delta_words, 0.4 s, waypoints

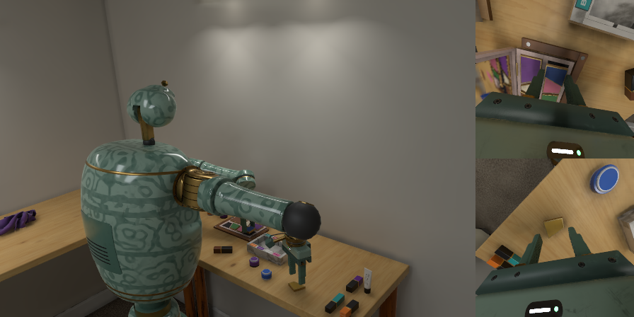R 139 793 1166, 0 100 0, -36 0 93, 52. L -10 803 1542, 0 100 7, -68 5 -73, 39. Base. Camera 837, -2 31 95, 100 7 0

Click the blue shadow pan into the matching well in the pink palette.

R away 1 L down 9 away 1 tipaway 0 close 39 B500500500
